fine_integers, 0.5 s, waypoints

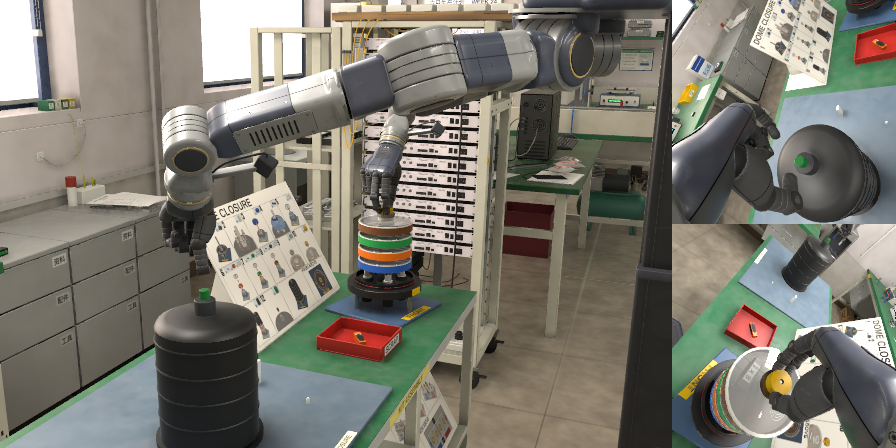R 479 -141 245, 0 0 -100, 5 100 0, 23, tips 13 26 124, 25 63 126, 7 65 125, -10 42 56, -22 42 51. L 510 509 278, 0 0 -100, -64 77 0, 30, tips 16 -16 107, 16 -78 107, 7 -44 74, -10 -40 66, -21 -39 59. Base. Camera -110 1341 611, 42 -87 -25, -90 -44 0
47858,-14078,24490,-825,-31363,47,2264,1317,2612,12423,2483,6263,12574,668,6489,12522,-1016,4218,5608,-2183,4156,5103,50971,50882,27848,-10649,29556,43,2987,1596,-1591,10699,1609,-7774,10746,654,-4382,7426,-960,-4030,6569,-2124,-3898,5923,0,0,0

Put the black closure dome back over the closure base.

47964,-14197,24511,-9741,-29862,100,768,1845,4930,11715,2218,5084,12176,594,5361,12103,-1007,4295,5585,-2140,4146,5115,50999,50897,27822,-10650,29556,51,2991,1508,-1600,10704,1609,-7743,10774,655,-4382,7436,-966,-4019,6504,-2165,-3891,5856,5,-13,-2
